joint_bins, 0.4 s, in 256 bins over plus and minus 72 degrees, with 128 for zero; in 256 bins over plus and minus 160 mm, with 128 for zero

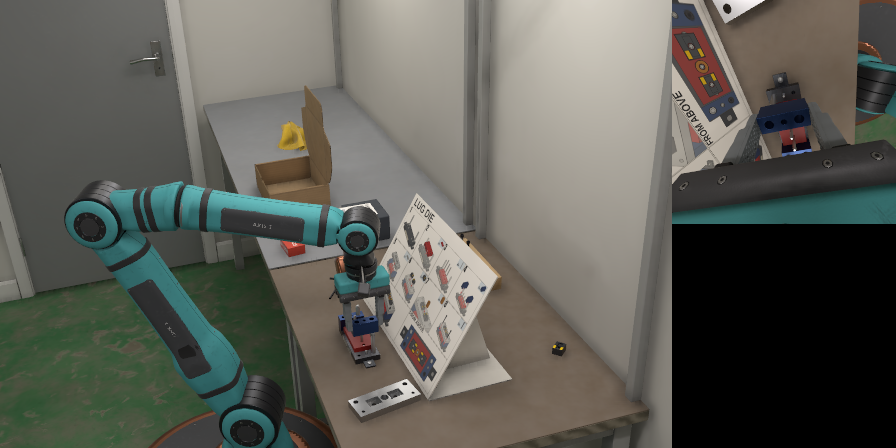R joints 5 -31 131 0 80 -111, 336 -25 101, 0 0 -100, -96 -28 0, 58. Base. Camera 360 -1512 1108, -4 89 -46, 100 1 -6

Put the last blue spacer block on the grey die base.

128 128 129 128 126 128 111 128 128 128
